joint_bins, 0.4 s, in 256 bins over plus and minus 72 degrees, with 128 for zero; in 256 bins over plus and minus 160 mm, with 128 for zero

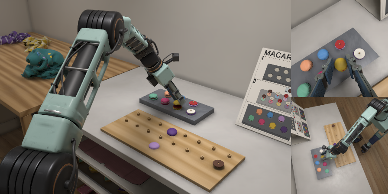R joints -10 53 3 66 -39 43 -109, 774 42 867, 46 -31 -84, -57 -82 0, 35. Torso joints 275. Camera -259 -383 1421, 78 43 -44, 47 -88 -3

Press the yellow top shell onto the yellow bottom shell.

128 129 127 129 127 126 129 61 128
